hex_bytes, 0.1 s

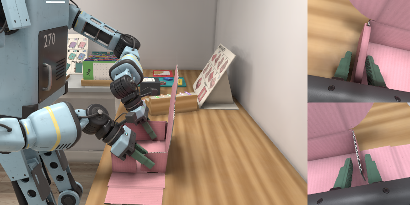R -8 452 816, 78 63 -2, -2 -1 -100, 26. L 2 466 1054, 53 85 -2, -5 0 -100, 30. Base. Camera 494, 0 31 95, 100 -1 0

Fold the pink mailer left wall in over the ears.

8327FF7D5800800800C497FD804803800800800FFF800800800
